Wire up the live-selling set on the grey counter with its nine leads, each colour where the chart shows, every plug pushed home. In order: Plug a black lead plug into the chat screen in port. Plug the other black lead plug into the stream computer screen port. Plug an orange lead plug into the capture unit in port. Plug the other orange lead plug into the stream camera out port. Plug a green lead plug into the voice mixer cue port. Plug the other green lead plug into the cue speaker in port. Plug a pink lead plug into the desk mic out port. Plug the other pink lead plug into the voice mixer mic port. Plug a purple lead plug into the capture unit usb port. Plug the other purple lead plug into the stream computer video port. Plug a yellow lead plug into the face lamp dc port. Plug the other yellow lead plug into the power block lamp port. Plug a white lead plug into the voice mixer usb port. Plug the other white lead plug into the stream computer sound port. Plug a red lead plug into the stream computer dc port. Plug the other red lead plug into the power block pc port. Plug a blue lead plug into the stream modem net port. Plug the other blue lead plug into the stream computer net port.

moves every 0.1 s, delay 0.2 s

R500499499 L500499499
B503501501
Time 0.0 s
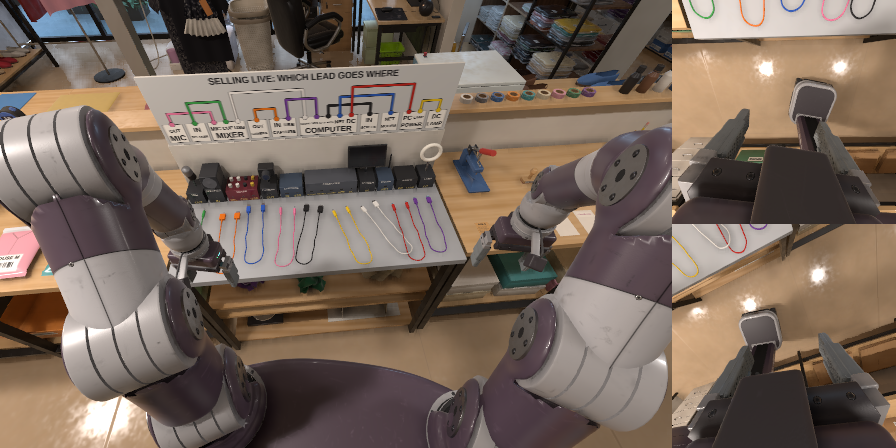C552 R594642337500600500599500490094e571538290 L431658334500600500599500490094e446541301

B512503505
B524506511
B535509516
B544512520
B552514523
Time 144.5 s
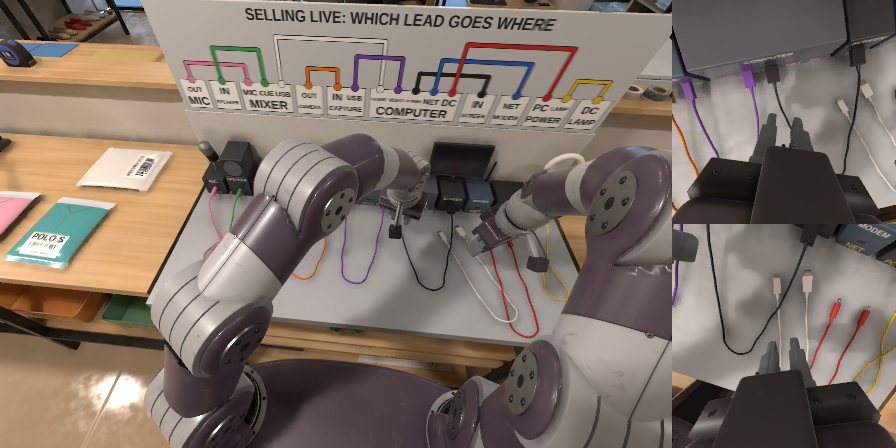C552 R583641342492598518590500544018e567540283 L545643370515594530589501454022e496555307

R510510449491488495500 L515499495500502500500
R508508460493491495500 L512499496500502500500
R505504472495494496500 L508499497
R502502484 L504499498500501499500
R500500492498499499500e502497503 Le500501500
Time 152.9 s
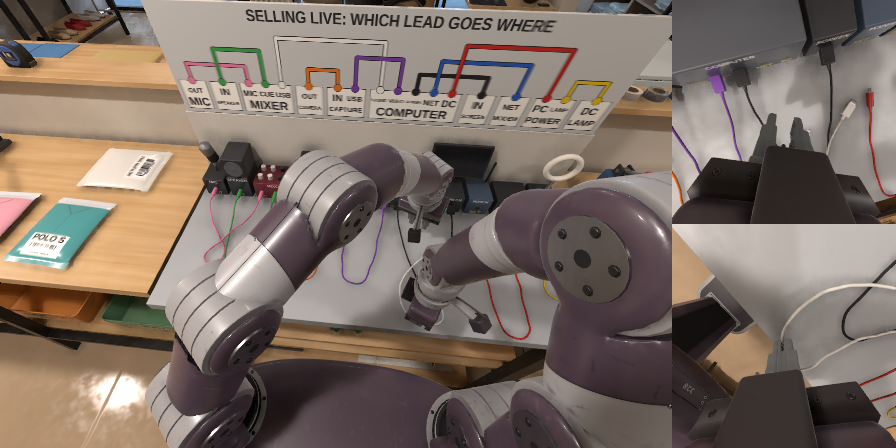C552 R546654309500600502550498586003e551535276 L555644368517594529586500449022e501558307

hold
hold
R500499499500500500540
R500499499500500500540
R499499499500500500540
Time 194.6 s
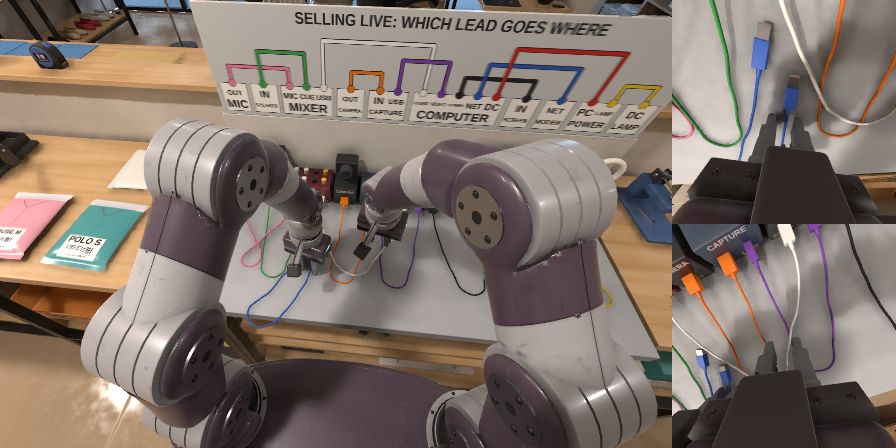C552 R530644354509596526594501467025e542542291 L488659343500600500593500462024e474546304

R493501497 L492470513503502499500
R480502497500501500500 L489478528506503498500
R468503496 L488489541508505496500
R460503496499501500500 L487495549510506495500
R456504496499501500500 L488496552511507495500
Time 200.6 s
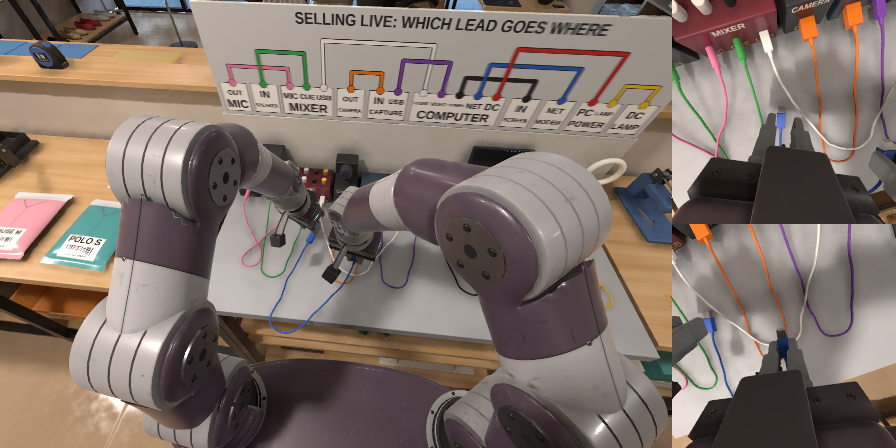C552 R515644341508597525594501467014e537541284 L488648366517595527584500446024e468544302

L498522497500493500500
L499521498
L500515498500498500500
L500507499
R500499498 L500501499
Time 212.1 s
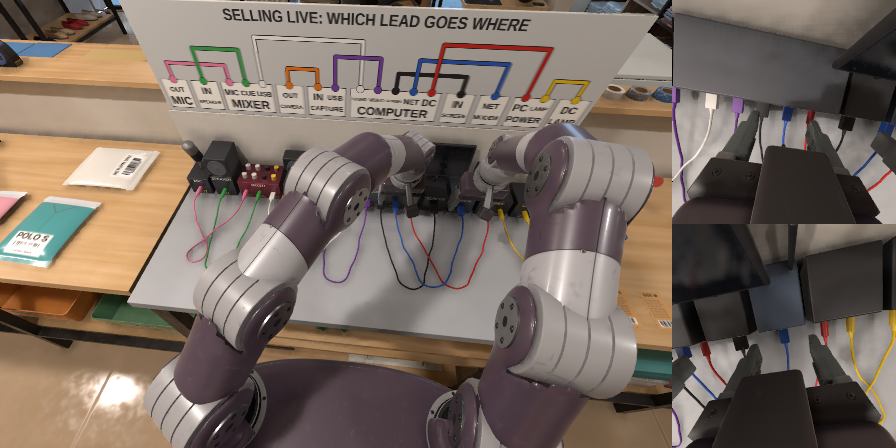C553 R588645381503596527600500491068e570554308 L543646386503595531599500490068e501565317

R483483484504500500500 L450484488503500500500
R483483484504500499500 L449484487503499500500
R483483483504500499500 L449483487503499501500
R484483483504500500500 L449483487503500501500
R484483484504500500500 L450483487502500500500
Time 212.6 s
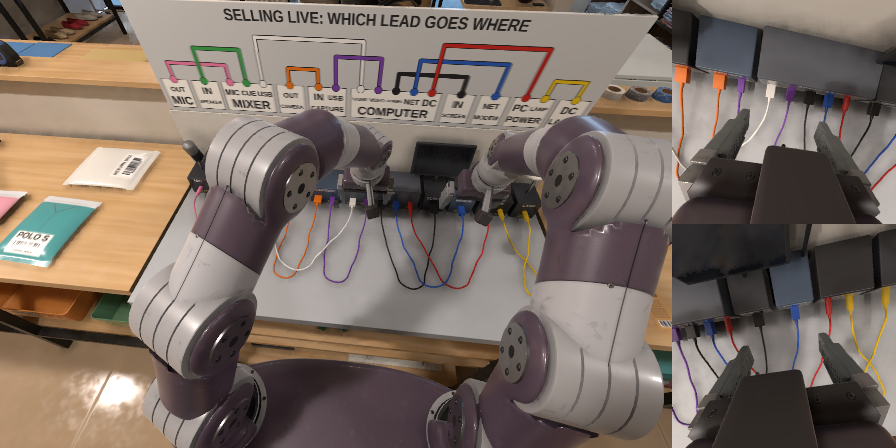C552 R580634372504594534600499490094e565544296 L518634379504593537599499490094e486548307

R484484484504500500500 L450484486502500500500
R484483484504500500500 L449484487503499501500
R484483484504500500500 L449483487503499501500
R484483484504499500500 L450483487503500500500
R485484484503500500500 L453485488503500500500
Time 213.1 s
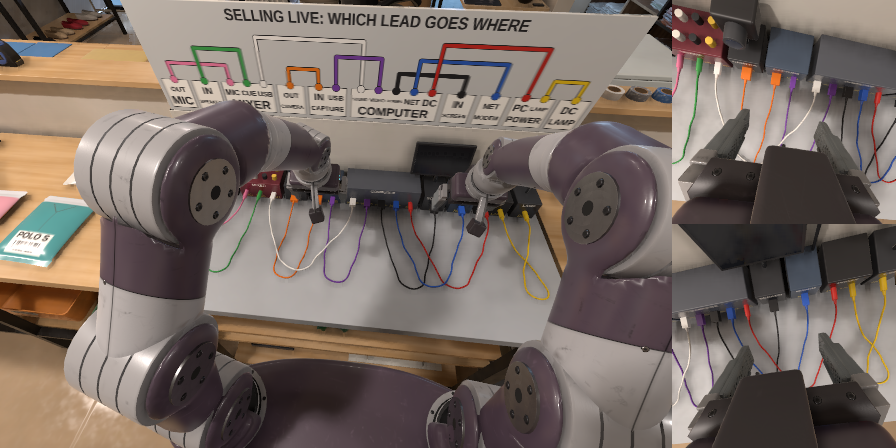C552 R572625364504591542600500490094e560537283 L492625372505591542599500490094e471537294

R488487488503500500500 L462488491502499501500
R492491492 L473491493501499501500
R496495495 L485495496
R499498498500500500500 L493497499
R500499499
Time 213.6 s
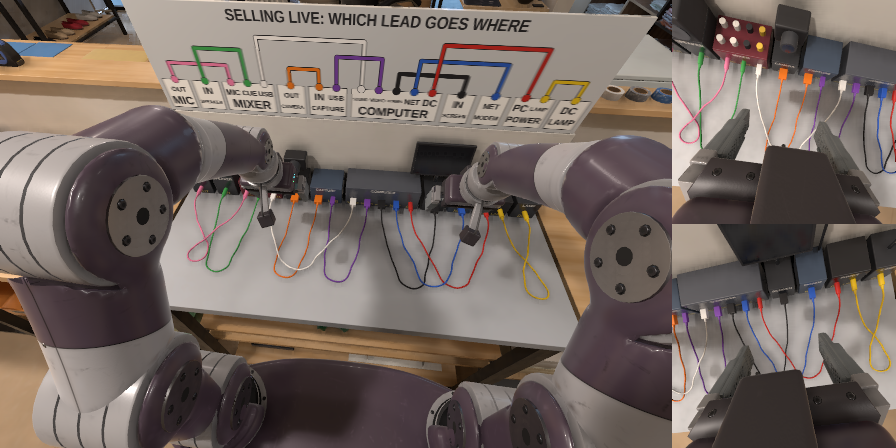C552 R566618358505588547600500491094e557533272 L473619368505589546599499490094e463533282

hold
hold
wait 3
R501500499 L501500499
hold
hold
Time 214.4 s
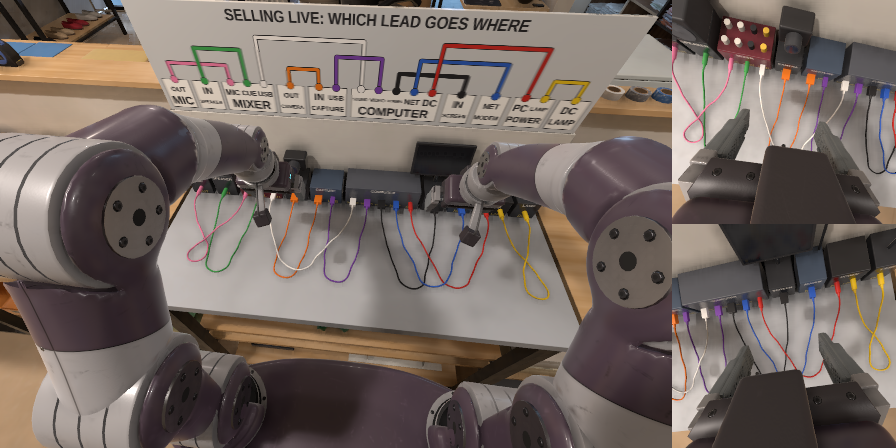C552 R566618357505588547600500491094e556533271 L472619368505589546599500490094e462533281

hold
hold
hold
L500499499
hold
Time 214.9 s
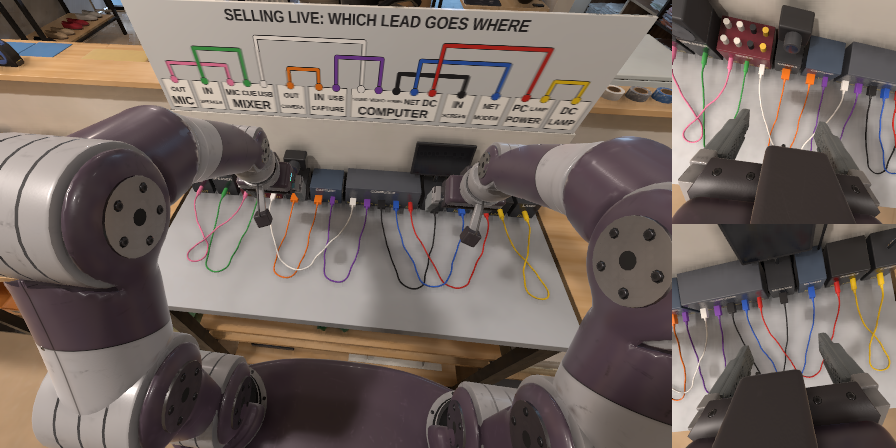C552 R566618357505588547600500490094e556533271 L472619367505589546599500490094e462533281

hold
hold
hold
hold
hold
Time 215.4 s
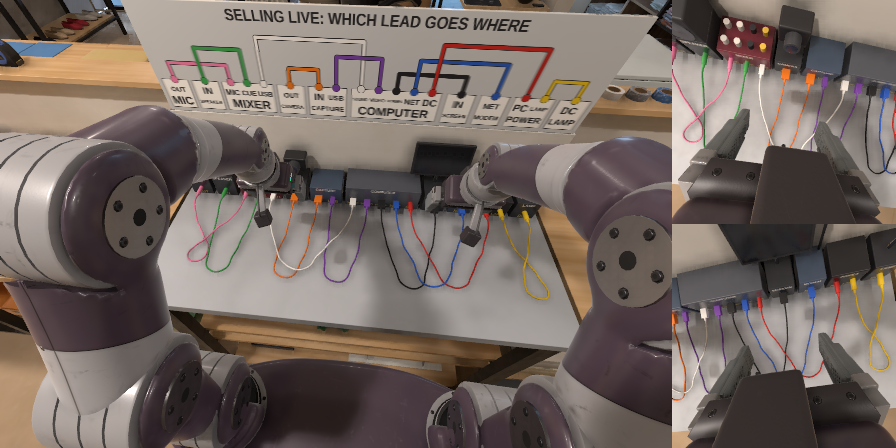C552 R566618357505588547600500491094e556533271 L472619367505589546599500490094e462533281

done
